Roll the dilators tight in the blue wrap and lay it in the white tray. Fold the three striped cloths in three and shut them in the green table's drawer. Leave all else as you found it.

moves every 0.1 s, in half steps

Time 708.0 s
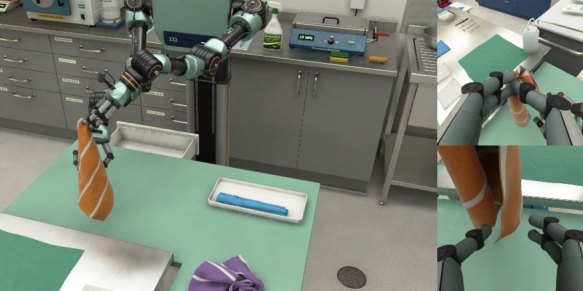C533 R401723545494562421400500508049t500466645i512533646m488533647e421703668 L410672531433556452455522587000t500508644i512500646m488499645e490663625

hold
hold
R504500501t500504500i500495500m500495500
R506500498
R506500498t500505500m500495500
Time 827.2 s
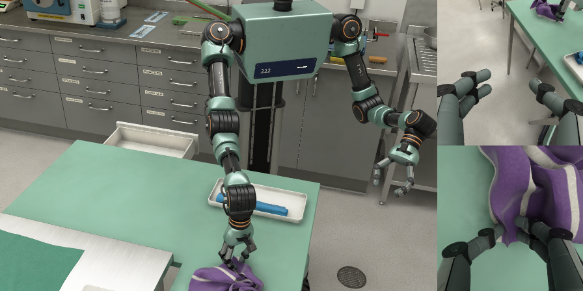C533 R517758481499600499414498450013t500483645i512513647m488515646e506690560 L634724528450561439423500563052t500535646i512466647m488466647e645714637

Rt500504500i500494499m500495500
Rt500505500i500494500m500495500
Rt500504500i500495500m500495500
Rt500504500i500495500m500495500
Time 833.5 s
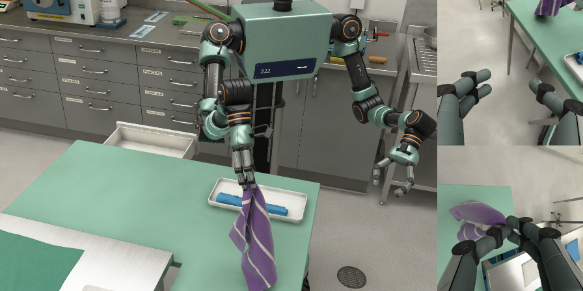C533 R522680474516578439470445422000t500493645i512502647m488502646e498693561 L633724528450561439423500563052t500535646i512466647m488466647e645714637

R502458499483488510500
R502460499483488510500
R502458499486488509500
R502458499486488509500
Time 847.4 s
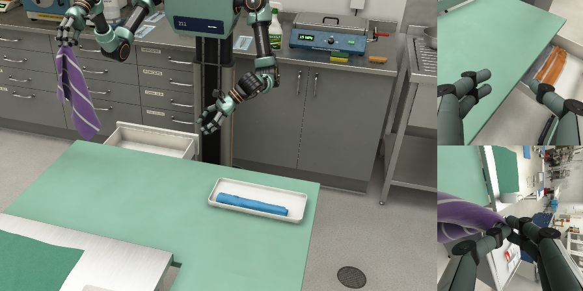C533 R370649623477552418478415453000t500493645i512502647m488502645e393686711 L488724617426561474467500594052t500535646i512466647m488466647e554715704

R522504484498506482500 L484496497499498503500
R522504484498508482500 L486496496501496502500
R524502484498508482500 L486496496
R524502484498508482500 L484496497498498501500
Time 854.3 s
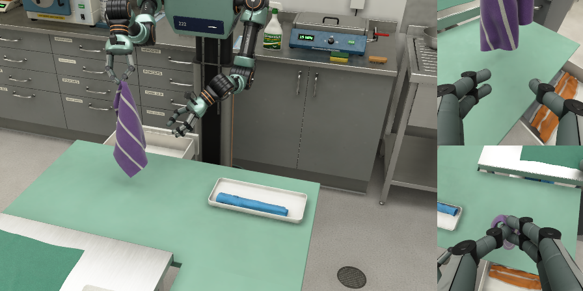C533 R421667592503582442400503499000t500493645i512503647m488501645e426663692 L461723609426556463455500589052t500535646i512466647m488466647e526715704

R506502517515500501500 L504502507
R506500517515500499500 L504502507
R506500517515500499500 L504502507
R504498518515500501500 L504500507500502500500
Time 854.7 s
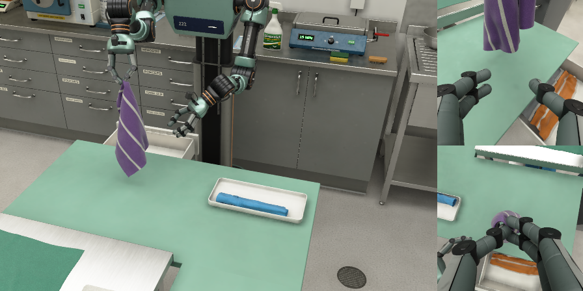C533 R422668595503588453400503500000t500493644i512503647m488501645e426658691 L462724611426556463456500590052t500535646i512466647m488466647e527715705

R504500520515500501500 L506500506
R506498519515500501500 L506500506
R506496519515500501500 L505500509498502501500
R506494519515500501500 L505500509
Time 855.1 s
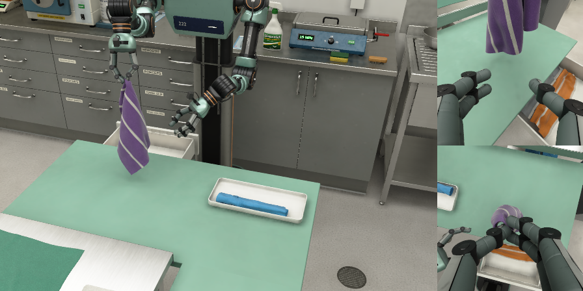C533 R423669598502592461400502500000t500493644i512503647m488501645e426653690 L463724611425556464457500590052t500535646i512466647m488466647e528716706

R504496520515500499500 L504502507
R504494520515500499500 L504502507
R504494520515500501500 L504500507500502500500
R505492522515500501500 L504500507
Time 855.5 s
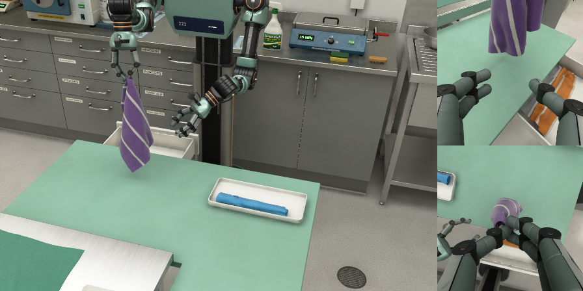C533 R424668602501596472400502500000t500493644i512503647m488501645e426647689 L464725613425556465458500591052t500535646i512466647m488466647e530716707

R505492522515500499500 L504500507500502500500
R505492522515500499500 L505500509
R502492520513500500500 L504500507
R502492518511500501500 L504500505
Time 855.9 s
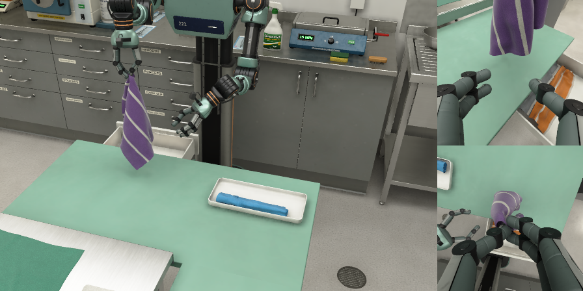C533 R425667606501599483400501500000t500493644i512503647m488501645e426640689 L465725614424556466459500591052t500535646i512466647m488466647e531717707

R501494516509500501500 L504500505500502500500
R502496512
R503496509502500499500
R501498508502500499500
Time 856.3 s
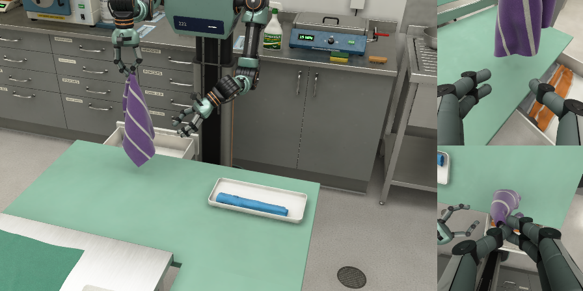C533 R426666607501599488400501500000t500493644i512503647m488501645e426636689 L466725614424556466460500591052t500535646i512466647m488466647e532717707

hold
hold
hold
hold
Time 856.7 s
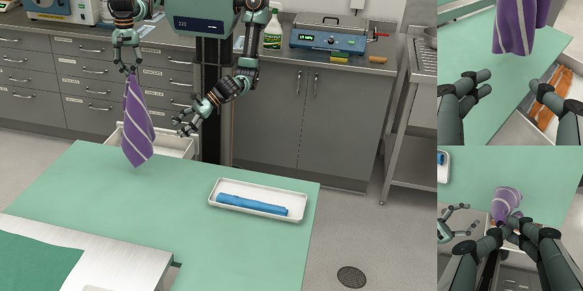C533 R426666607501599488400501500000t500493644i512503647m488501645e426635689 L466726614424556466460500591052t500535646i512466647m488466647e532717707

hold
hold
hold
R500498506
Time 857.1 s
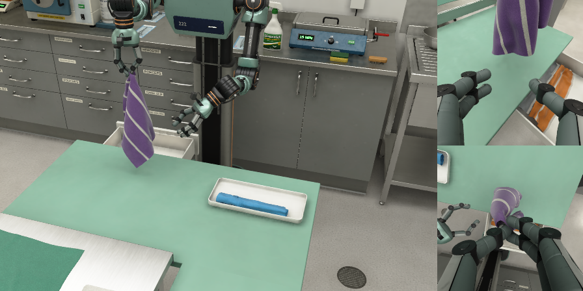C533 R426666607501599488400501500000t500493644i512503647m488501645e426635689 L466725614424556466460500591052t500535646i512466647m488466647e532717707

hold
hold
hold
hold
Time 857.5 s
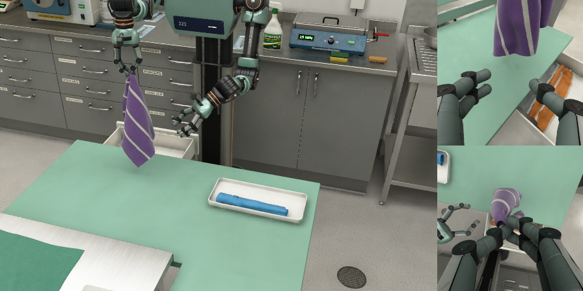C533 R426666607501599488400501500000t500493644i512503647m488501645e426635689 L466725614424556466460500591052t500535646i512466647m488466647e532717707

R499498509
hold
R501500508
hold
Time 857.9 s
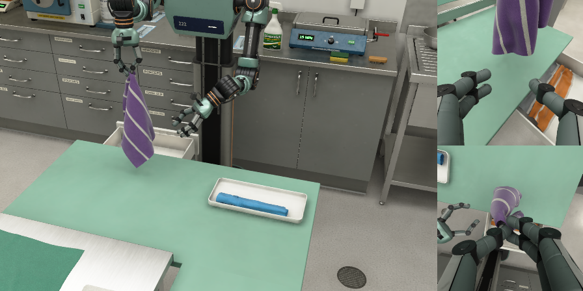C533 R425666608501599488400501500000t500493644i512503647m488501645e426637689 L466725614424556466460500591052t500535646i512466647m488466647e532717707

hold
hold
hold
hold
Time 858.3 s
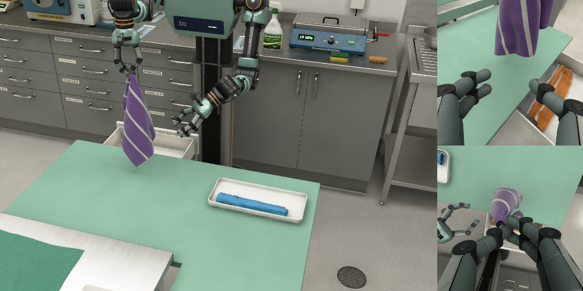C533 R426666608501599488400501500000t500493644i512503647m488501645e426637689 L466725614424556466460500591052t500535646i512466647m488466647e532717707

hold
hold
hold
hold
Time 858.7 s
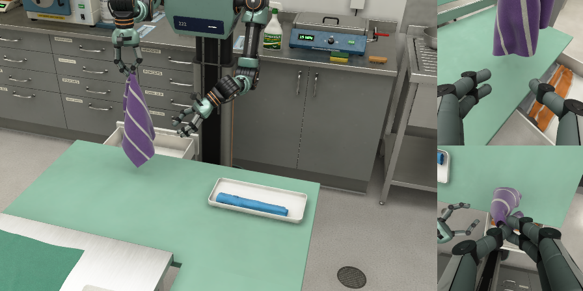C533 R426666608501599488400501500000t500493644i512503647m488501645e426637689 L466725614424556466460500591052t500535646i512466647m488466647e532717707

hold
hold
R500498506500502500500 Lt500501500i500499500m500499500
L499498503
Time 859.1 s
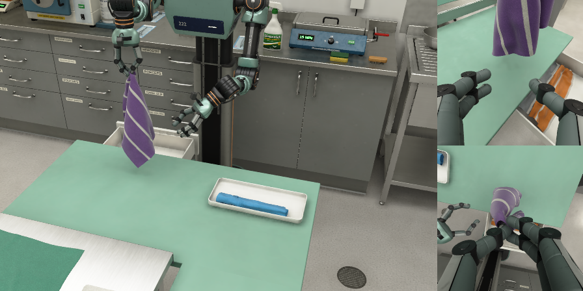C533 R426666608501599488400501501000t500493644i512503647m488501645e426637689 L466725614424556466460500591052t500535646i512466647m488466647e532717707

R500498506500504500500 L499498503499500503500
R499498504500506500500 L496498501
R499498504500510500500 L496498501497500505500
R500498506500510500500 L494496500497500505500
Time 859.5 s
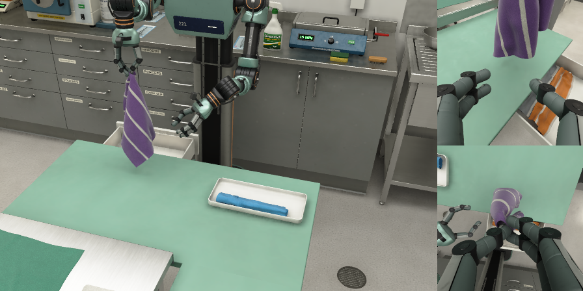C533 R426666608500599488400501506000t500493644i512503647m488500645e426636689 L465725614423553466460500591053t500536646i512466647m488466647e532717708

R500498506500512500500 L494498502497500505500
R500498506500514500500 L494496500497500505500
R500498506498514501500 L494498500497500505500
R500498506498512501500 L494496500496500508500
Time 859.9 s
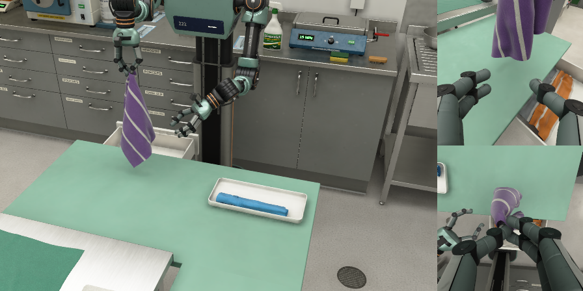C533 R426666608499599488401501516000t500494644i512503647m488500645e426637689 L464725613421550465460500591053t500536646i512466647m488466647e532717708

R500500506500512500500 L494498500496500508500
R500500506500514500500 L496498499497500505500
R500498506500514500500 L494496500497500505500
R500498506500514500500 L494496500498500507500
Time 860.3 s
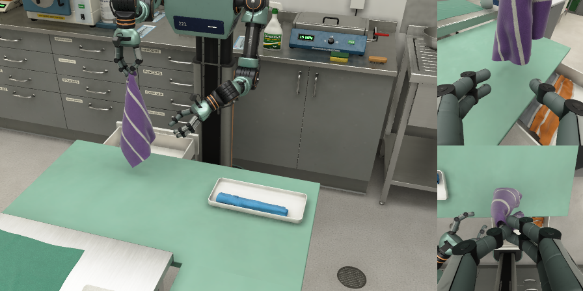C533 R426666608498599488403501525000t500494644i512503647m488500645e427637689 L462725613418545464460500591053t500536646i512466647m488466647e532717709

R499498504500514500500 L494496502498500507500
R499500504500514500500 L496496501496500506500
R500498506500514500500 L496498501496500506500
R500498506500514500500 L494498500498500507500
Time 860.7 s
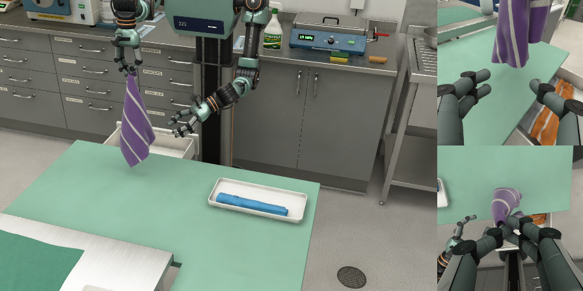C533 R426666608497599489406501534000t500494644i512503647m488500645e427636689 L462725613417541463460500591053t500536646i512466647m488466647e532718709

R500496506500514500500 L494496500498500507500
R497498505500514500500 L496496501497500505500
R498498507500514500500 L496496501496500506500
R498498507500514500500 L496496501496500508500
